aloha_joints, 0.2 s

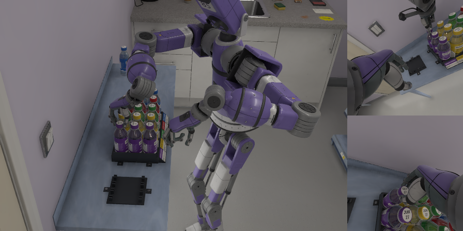R joints 103 -3 -98 73 65 -105 124, 498 49 175, 0 -1 -100, 63 -78 1, 24, tips 15 27 124, 24 66 125, 6 66 125, -10 43 56. L joints 125 95 -104 128 87 -65 15, 359 321 244, 0 0 -100, -94 34 0, 39, tips 15 -20 124, 24 -74 125, 6 -74 125, -10 -40 66. Torso joints 533. Base. Camera 791 1251 1082, -33 -75 -58, -92 38 3
[2.189, 1.654, -1.816, 2.234, 1.514, -1.133, 0.267, 0.41, 0.015, -0.020, 0.124, 0.024, -0.074, 0.125, 0.006, -0.074, 0.125, -0.010, -0.040, 0.066, 1.790, -0.054, -1.716, 1.277, 1.140, -1.839, 2.166, 0.25, 0.015, 0.027, 0.124, 0.024, 0.066, 0.125, 0.006, 0.066, 0.125, -0.010, 0.043, 0.056, 0.533, 0.000, 0.000, 0.000]

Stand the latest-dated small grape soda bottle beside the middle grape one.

[2.189, 1.654, -1.816, 2.234, 1.514, -1.133, 0.267, 0.42, 0.015, -0.020, 0.124, 0.024, -0.074, 0.125, 0.006, -0.074, 0.125, -0.010, -0.040, 0.066, 1.786, -0.054, -1.716, 1.276, 1.138, -1.837, 2.166, 0.10, 0.016, 0.037, 0.121, 0.023, 0.060, 0.124, 0.006, 0.061, 0.123, -0.010, 0.043, 0.056, 0.533, 0.000, 0.000, 0.000]
